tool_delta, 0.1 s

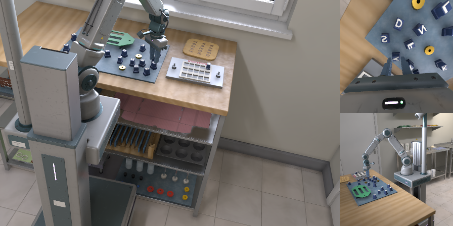R 30 909 1441, 0 100 -1, -63 0 78, 25. Base. Camera 971, 7 65 76, 99 -11 0

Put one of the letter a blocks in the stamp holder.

R500500508500500500500
